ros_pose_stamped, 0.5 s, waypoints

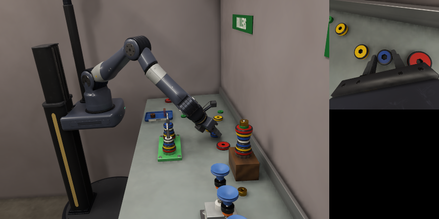R 651 -243 30, 54 36 -77, 56 -83 1, 44. Base. Camera 487 -1329 580, -5 93 -36, 100 2 -9
pose: {position: {x: 0.6512, y: -0.2433, z: 0.0298}, orientation: {x: -0.898, y: -0.275, z: -0.329, w: 0.097}}
gripper: {position: 0.0435}
base: {forward: 0.0000, left: 0.0000, turn_left: 0.000}

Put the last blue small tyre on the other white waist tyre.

pose: {position: {x: 0.5326, y: -0.3118, z: 0.1562}, orientation: {x: -0.915, y: -0.212, z: -0.336, w: 0.075}}
gripper: {position: 0.0356}
